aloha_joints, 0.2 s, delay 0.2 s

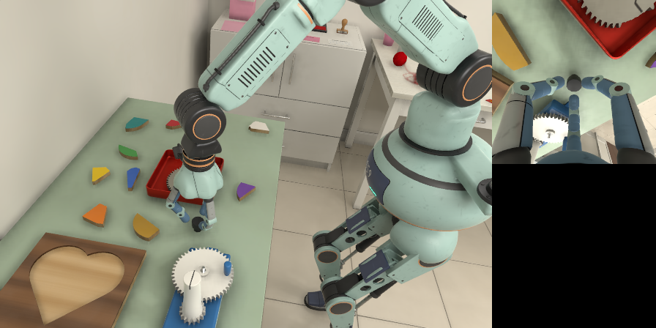R joints -21 45 85 -4 42 -160, 517 210 40, 1 0 -100, -100 -7 -1, 30, tips 0 -25 145, 19 11 145, -18 11 145. Torso joints 275. Base. Camera 470 730 606, -6 -78 -62, -100 1 9
[-0.370, 0.782, 1.490, -0.078, 0.738, -2.786, 0.21, 0.000, -0.025, 0.145, 0.019, 0.011, 0.145, -0.018, 0.011, 0.145, 0.275, 0.000, 0.000, 0.000]

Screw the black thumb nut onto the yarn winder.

[-0.368, 0.808, 1.488, -0.081, 0.711, -2.784, 0.26, 0.000, -0.026, 0.147, 0.023, 0.013, 0.147, -0.023, 0.013, 0.147, 0.275, 0.000, 0.000, 0.000]
